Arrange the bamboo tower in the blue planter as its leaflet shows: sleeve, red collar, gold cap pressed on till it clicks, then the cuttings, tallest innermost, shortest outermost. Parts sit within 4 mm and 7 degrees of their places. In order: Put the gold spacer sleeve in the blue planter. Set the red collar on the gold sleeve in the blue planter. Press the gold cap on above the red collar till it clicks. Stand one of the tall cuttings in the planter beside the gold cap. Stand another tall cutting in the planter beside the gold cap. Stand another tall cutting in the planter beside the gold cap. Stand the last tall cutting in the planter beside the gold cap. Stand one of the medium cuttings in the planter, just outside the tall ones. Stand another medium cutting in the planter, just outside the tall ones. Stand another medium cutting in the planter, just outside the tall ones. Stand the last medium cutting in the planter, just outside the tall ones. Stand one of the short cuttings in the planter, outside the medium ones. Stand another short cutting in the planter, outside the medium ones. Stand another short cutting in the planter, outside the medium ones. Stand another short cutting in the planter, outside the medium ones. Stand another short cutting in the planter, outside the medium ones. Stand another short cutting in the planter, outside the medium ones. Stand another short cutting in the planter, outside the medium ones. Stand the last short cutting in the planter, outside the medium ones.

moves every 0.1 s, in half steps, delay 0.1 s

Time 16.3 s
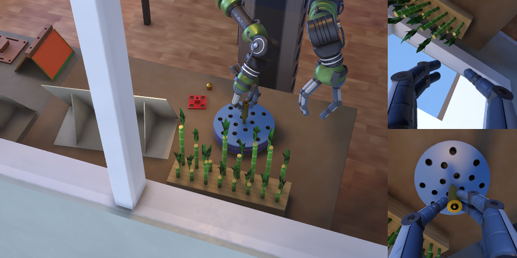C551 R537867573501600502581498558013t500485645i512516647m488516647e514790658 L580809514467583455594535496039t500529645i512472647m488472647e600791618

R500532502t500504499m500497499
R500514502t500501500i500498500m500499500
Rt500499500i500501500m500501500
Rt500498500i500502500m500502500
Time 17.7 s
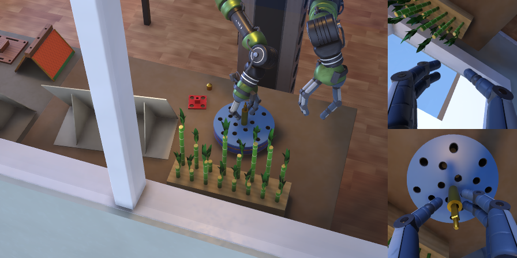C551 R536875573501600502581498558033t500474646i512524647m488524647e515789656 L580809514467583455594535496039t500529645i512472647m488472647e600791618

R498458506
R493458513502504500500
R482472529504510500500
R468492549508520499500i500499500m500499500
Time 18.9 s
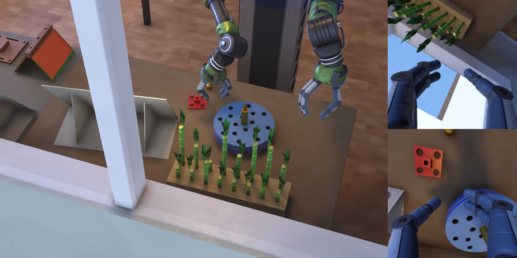C551 R509880602504600504599495515040t500471646i512528647m488528647e503793680 L580809514467583455594535496039t500529645i512472647m488472647e600791618

R440526561495526508500
R461516541496518506500
R480508522
hold
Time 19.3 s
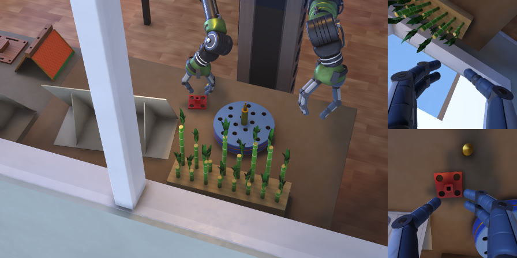C551 R497885613501600500600499497040t500471646i512528647m488528647e502792689 L580809514467583455594535496039t500529645i512472647m488472647e600791617

hold
hold
hold
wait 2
R502500500
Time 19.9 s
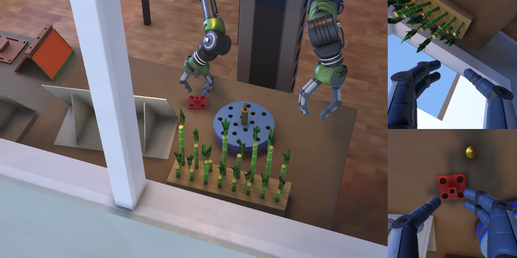C551 R496885614500600500600500495040t500471646i512528647m488528647e502792690 L580809514467583455594535496039t500529645i512472647m488472647e600791617

hold
hold
hold
R500514502
R498532504t500501500i500499500m500499500
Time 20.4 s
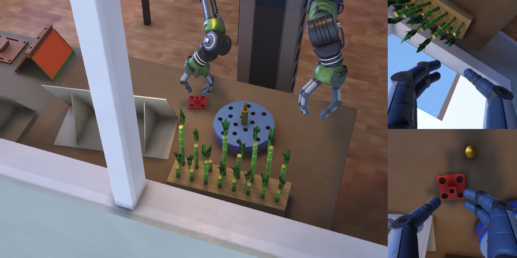C551 R496885614500600500600500495040t500471646i512528647m488528647e502792690 L580809514467583455594535496039t500529645i512472647m488472647e600791617

R498550504t500504499i500496499m500497499
R498554502t500504500i500496500m500496500
R500550502t500503499i500498499m500498499
R500540502t500503500i500498500m500497500
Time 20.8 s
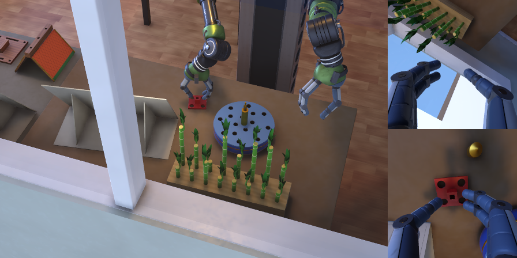C551 R496894614500600500600500495034t500474645i512525647m488525646e502793686 L580809514467583455594535496039t500529645i512472647m488472647e600791617

R500526502t500502500
R500514502t500503500i500498500m500498500
R500506502i500497500m500498500
Ri500499500
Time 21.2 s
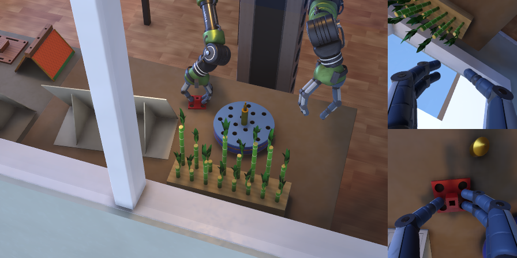C551 R496898614500600500600500495029t500477645i512523646m488523646e503793683 L580809514467583455594535496039t500529645i512472647m488472647e600791617

Rt500502500i500498500m500498500
Rt500504500i500496500m500496500
Rm500496500
Rt500504500i500496500m500496500
Rt500504500i500496500m500496500
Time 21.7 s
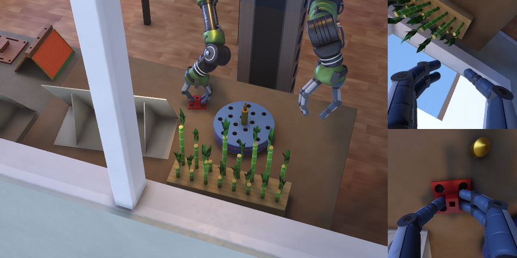C551 R496899614500600500600500495022t500481645i512519646m488520646e503793683 L580809514467583455594535496039t500529645i512472647m488472647e600791617

Rt500504500i500496500m500496500
Rt500499500i500499500m500499500
Rt500502499i500498499m500498499
Rt500503499
Rt500504499
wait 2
R500492500i500497499
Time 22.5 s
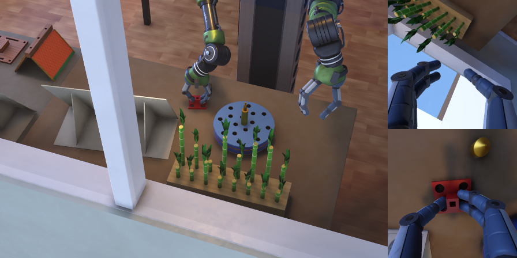C551 R496899614500600500600500495017t500483645i512517646m488517646e503793683 L580809514467583455594535496039t500529645i512472647m488472647e600791617

R502480500
R506460494498496500500
R513440485498490500500
R525424464500478500500
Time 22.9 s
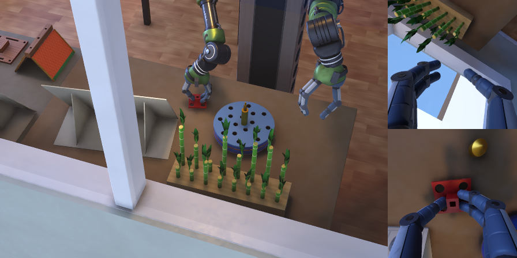C551 R497896614500600500600500496017t500483645i512517646m488517646e503793684 L580809514467583455594535496039t500529645i512472647m488472647e600791617

R540418447500466500500
R551422430500458500500
R557428428500454500500
R561426427500454500500
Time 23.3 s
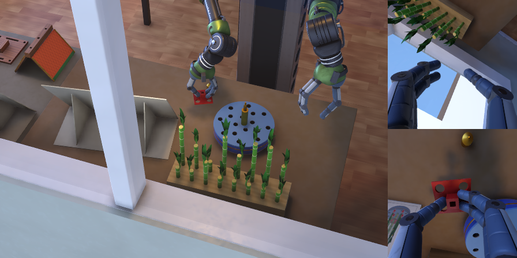C551 R502883606500600500599500513017t500483645i512517646m488517646e502793685 L580809514467583454594535496039t500529645i512472647m488472647e600791617

R563420431500454500500
R565410435500454500500
R566406441500456500500
R568406441500456500500
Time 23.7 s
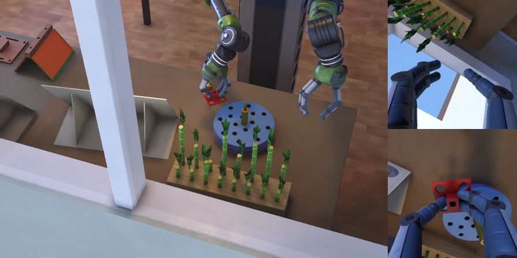C551 R513869593500600500592500539017t500483645i512517646m488517646e503793680 L580809514467583455594535496039t500529645i512472647m488472647e600791617

R570412439500456500500
R573426436500454498500
R574444438500456498500
R566472449500462498500
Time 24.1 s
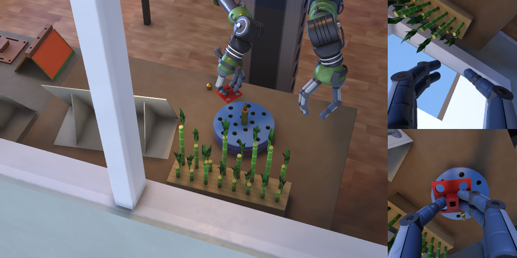C551 R525854582499600500578500562017t500483645i512517646m488517646e506793673 L580809514467583455594535496039t500529645i512472647m488472647e600791618

R557496464500468500500
R541510481500476500500
R525510490498484500500
R512506497
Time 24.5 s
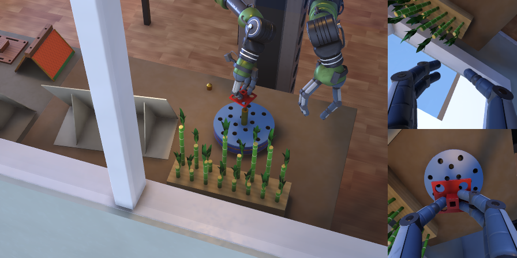C551 R535852574499600501564500577017t500483645i512517646m488517646e510792666 L580809514467583455594535496039t500529645i512472647m488472647e600791618

hold
hold
R498500502500500498500
hold
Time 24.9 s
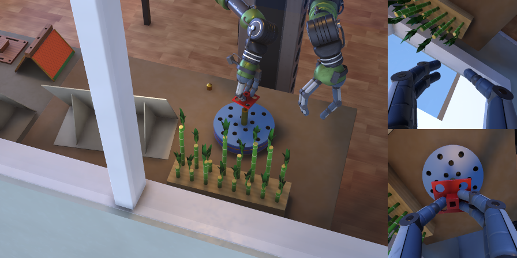C551 R537852574499600500561501579017t500483645i512517646m488517646e510792665 L580809514467583455594535496039t500529645i512472647m488472647e600791618

hold
R500508504
R500516504
R500522504500500502500
